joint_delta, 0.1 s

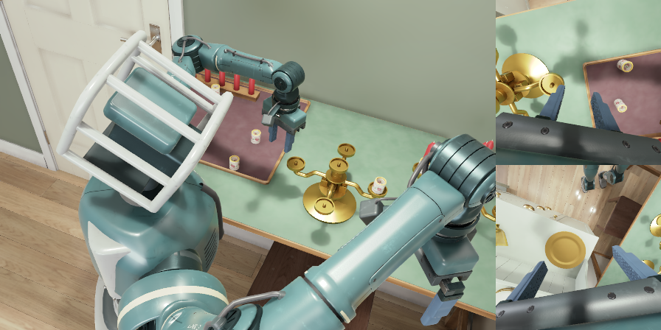R joints -13 144 42 74 -39 115 -156, 372 -305 473, 0 0 -100, 0 100 0, 110. L joints 102 71 -88 119 100 -100 81, 374 306 162, 0 0 -100, -53 85 0, 45. Torso joints 467. Base. Camera 58 -603 1040, 17 68 -71, 98 -20 4

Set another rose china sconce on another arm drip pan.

R501500500501500500500500 L485619500579485506553500
